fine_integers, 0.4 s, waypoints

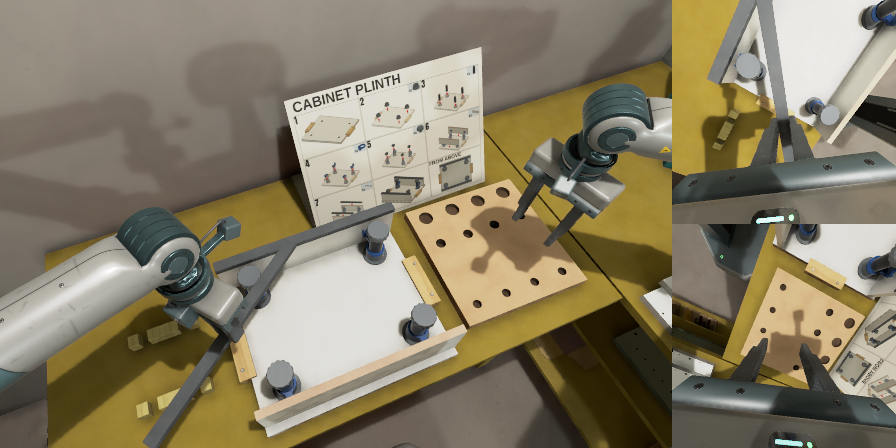R 484 -369 180, 0 0 -100, 96 29 0, 60. L 516 204 159, -7 -6 -100, -77 -63 9, 20. Base. Camera 245 114 817, 50 -19 -84, -37 -93 -1
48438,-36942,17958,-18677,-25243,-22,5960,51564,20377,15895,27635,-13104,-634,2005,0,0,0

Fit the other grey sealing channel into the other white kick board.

48445,-36975,17953,-18675,-25241,-37,5960,42331,6555,16881,23407,-19121,-1470,13,6,4,1
